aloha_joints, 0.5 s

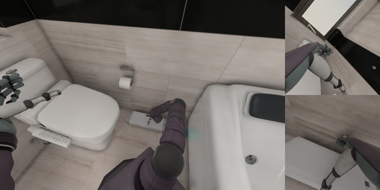R joints 64 81 24 76 5 -26 -23, 512 -535 107, 28 20 -94, 59 -80 0, 114, tips 15 -48 120, 21 133 123, 4 133 123, -12 134 119, -31 134 100. L joints -41 -32 4 138 65 -28 1, 418 40 982, 58 -81 -4, -80 -57 -20, 114, tips 15 24 137, 21 -109 141, 4 -109 141, -13 -110 136, -28 -111 118. Torso joints 153. Head -39 46. Camera 33 -51 1198, 54 -43 -73, -63 -78 0
[-0.719, -0.564, 0.063, 2.403, 1.138, -0.496, 0.016, 1.00, 0.015, 0.024, 0.137, 0.021, -0.109, 0.141, 0.004, -0.109, 0.141, -0.013, -0.110, 0.136, -0.028, -0.111, 0.118, 1.111, 1.405, 0.414, 1.321, 0.085, -0.460, -0.398, 1.00, 0.015, -0.048, 0.120, 0.021, 0.133, 0.123, 0.004, 0.133, 0.123, -0.012, 0.134, 0.119, -0.031, 0.134, 0.100, 0.153, -0.677, 0.811]

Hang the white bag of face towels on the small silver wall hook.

[-0.719, -0.564, 0.063, 2.403, 1.138, -0.496, 0.016, 1.00, 0.015, 0.024, 0.137, 0.021, -0.109, 0.141, 0.004, -0.109, 0.141, -0.013, -0.110, 0.136, -0.028, -0.111, 0.118, 1.110, 1.522, 0.419, 1.181, 0.023, -0.427, -0.379, 1.00, 0.016, -0.048, 0.120, 0.021, 0.133, 0.123, 0.004, 0.133, 0.123, -0.013, 0.134, 0.119, -0.031, 0.133, 0.101, 0.153, -0.677, 0.811]
